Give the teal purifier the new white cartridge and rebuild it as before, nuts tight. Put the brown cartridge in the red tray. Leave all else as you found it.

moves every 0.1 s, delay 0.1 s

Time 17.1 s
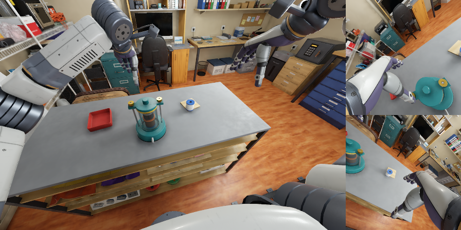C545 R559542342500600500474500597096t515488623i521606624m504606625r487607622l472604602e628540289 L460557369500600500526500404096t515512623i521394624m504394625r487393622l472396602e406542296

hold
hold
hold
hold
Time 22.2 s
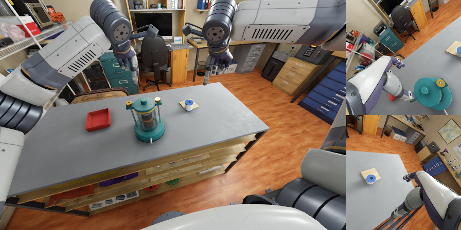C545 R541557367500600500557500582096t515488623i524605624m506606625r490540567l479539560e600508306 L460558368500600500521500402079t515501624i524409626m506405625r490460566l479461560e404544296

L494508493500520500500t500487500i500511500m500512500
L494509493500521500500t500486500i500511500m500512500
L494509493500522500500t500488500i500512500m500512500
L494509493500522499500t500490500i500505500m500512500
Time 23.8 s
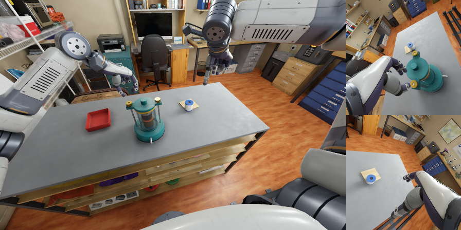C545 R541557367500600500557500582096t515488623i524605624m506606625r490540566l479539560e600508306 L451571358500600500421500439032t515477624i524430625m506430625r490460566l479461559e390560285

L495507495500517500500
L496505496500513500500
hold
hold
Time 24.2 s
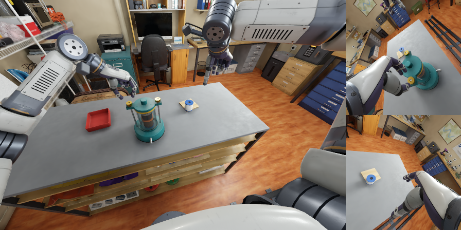C545 R541557367500600500557500582096t515488623i524605624m506606625r490540566l479539560e600508306 L449574356500600500410500457032t515477624i524430625m506430625r490460566l479461559e390562285

hold
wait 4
L500511500499501500500
L500521500
L499528500
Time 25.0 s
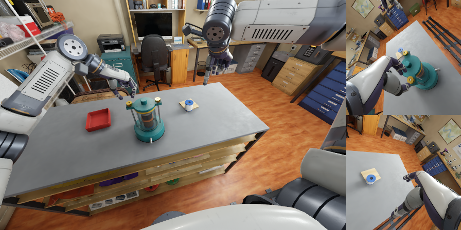C545 R541557367500600500557500582096t515488623i524605624m506606625r490540566l479539560e600508306 L449576356500600500409500458032t515477624i524430625m506430625r490460566l479461559e390564285

L499523500
L499515500
hold
hold
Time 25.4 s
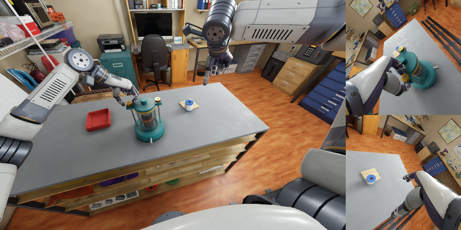C545 R541557367500600500557500582096t515488623i524605624m506606625r490540566l479539560e600508306 L449583356500600499409500458032t515477624i524430625m506430625r490460566l479461559e389568284

hold
Lt500496500i500504500m500504500
hold
L500500500500499500500i500504500m500504500
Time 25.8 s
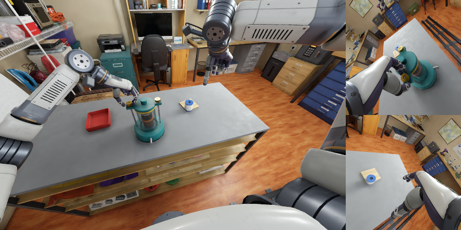C545 R541557367500600500557500582096t515488623i524605624m506606625r490540566l479539560e600508306 L449584356500600499409500458027t515474624i524433625m506433625r490460566l479461559e389568284

Lt500497500i500504500m500504500
L500500500500498500500t500497500i500504500m500504500
L500500500500497500500i500504500m500499500
L500500500500495500500t500500501
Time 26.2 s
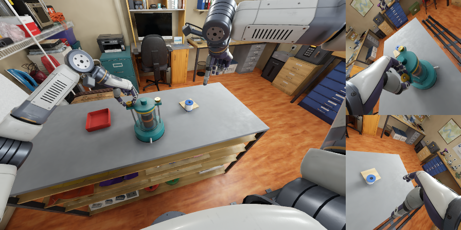C545 R541557367500600500557500582096t515488623i524605624m506606625r490540566l479539560e600508306 L449583356500600500410500456021t515472624i524436625m506435625r490460566l479461559e389568283

L500500500500490500500t500492498i499504499m500505498r500500498
L500500500500474500500t502483495i498508497m500510497r500500497l500500497
L500500499500456500500t501488496i499505498m500507498l501500497e485495487
L500500499500445500500t502487496i499506498m500507498r500500497
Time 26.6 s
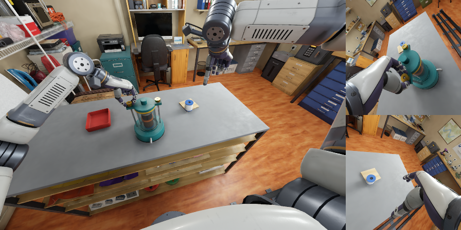C545 R541557367500600500557500582096t515488623i524605624m506606625r490540566l479539560e600508306 L449584356500600499428499431019t515470624i524437625m506436625r490460564l479461557e386567281

L500500499500441500500t502485495i499508498m500508497r500500497l501499498
L500500500500440500500t502482494i498510497m500510496r500500497l500500498
L500499500500440500500t502480493i498511496m499512495r500500497l500500498
L501499500500442500500t503477492i498513496m499513495r500500497l500500498
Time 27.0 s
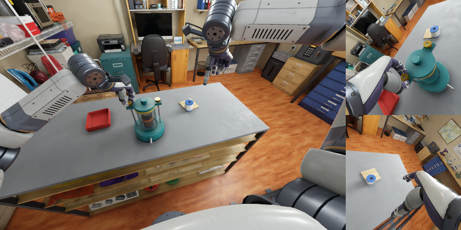C545 R541557367500600500557500582096t515488623i524605624m506606625r490540566l479539560e600508306 L449583356500600499497499400018t515469624i524437625m506436625r490460561l479461555e387564282

L501499500500441500500t503476491l500499498e530489527
L501500500500441500500r500499497l500499498e532473528
L501500500500441501500l500499498e533456527
L501500500499441501500e535446523
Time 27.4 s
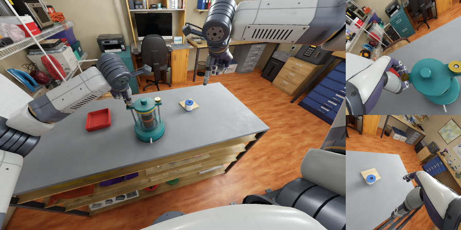C545 R541557367500600500557500582096t515488623i524605624m506606625r490540566l479539560e600508306 L449583356501600500567500426017t515469624i525438625m505436625r491459557l479460552e398555292

L501500500499441501500i497512495r499499499l500499499e540439519
L500500500500442500500e543439514
L500499500500441500500e548445510
L499499500500440500500r500498499e550457508
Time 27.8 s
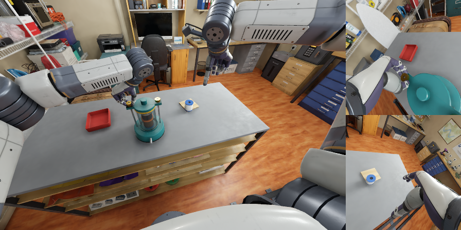C545 R541557367500600500557500582096t515488623i524605624m506606625r490540566l479539560e600508306 L449583356500600500600500494017t515469624i524437625m505436625r490459557l478459551e414533298

L499500499500441500500e550470507
L499500499500441500500e550478506
L499500499500445500500e546487504
L500499500500463500500e531495502
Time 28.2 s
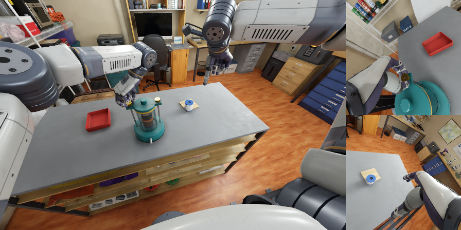C545 R541557367500600500557500582096t515488623i524605624m506606625r490540566l479539560e600508306 L449584356499600500576500565017t516469624i524438625m505437625r490457556l478459551e433524300

hold
hold
hold
hold
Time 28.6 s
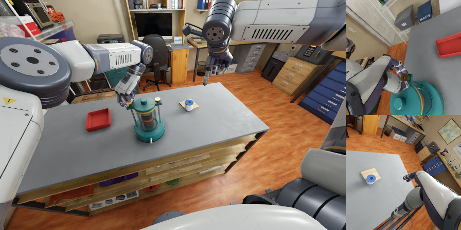C545 R541557367500600500557500582096t515488623i524605624m506606625r490540566l479539560e600508306 L449583356499600500566500575017t516469624i524438625m505437625r490457556l478459551e437524301

L500498499500501500500t501487496i499506498m500506497
L500497499500502500500t500501500i500501500m500501500
L500497499500504500500t500502500i500498500m500498500
L500497499500510500500t500504500i500496500m500496500
L500499499500527500500t500505500i500494500m500494500r500501502l500501501e482494495
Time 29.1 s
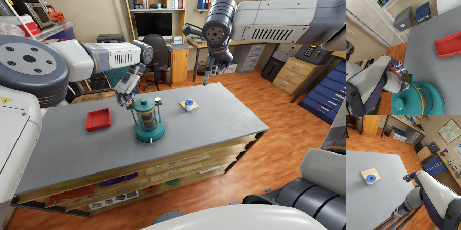C545 R541557367500600500557500582096t515488623i524605624m506606625r490540566l479539560e600508306 L449583356499600500570500571023t516472624i524435625m505434625r490457556l478459551e436523300

L500500500500546500500t500505500i499494500m501495500r500503503l501503503
L500500500500558499500i499497500r500502506l500502505
L500499500500561500500t500501500r500501504l500501503
L500499499500561500500r500500503l500500502
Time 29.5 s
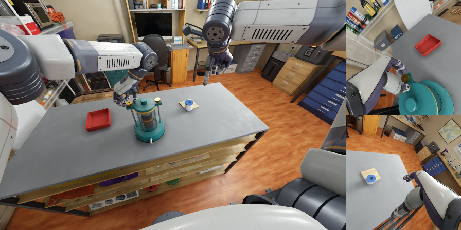C545 R541557367500600500557500582096t515488623i524605624m506606625r490540566l479539560e600508306 L449583356500600500599500511032t515477624i524430625m506430625r490460561l478461555e425516296

L500500499500561500500r500500502l500499503e459482476
L500500499500561499500i500499500r500500502
L500501499500561500500r500500502e452494472
L500500499500561500500r500500502l501500501
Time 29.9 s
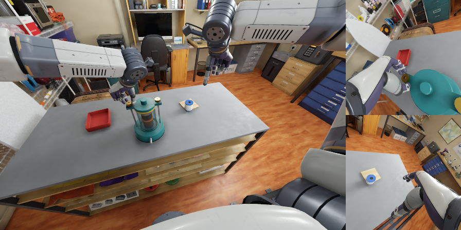C545 R541557367500600500557500582096t515488623i524605624m506606625r490540566l479539560e600508306 L449583356500600500576500435032t515477624i524430625m506430625r490460563l478460558e408511286

L499500499500561500500r500500502e450509471
L499500499500560499500r500500502l501500501
L499501500500559499500l500501501
L499501500500554499500e466525482
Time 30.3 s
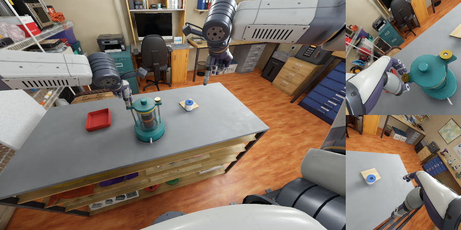C545 R541557367500600500557500582096t515488623i524605624m506606625r490540566l479539560e600508306 L449582356500600500507500400032t515477624i524429625m506430625r490460566l479460559e390517276

L498501501500549499500
L499501501500546499500
L499501501500544499500e489527501
L499501501500543500500
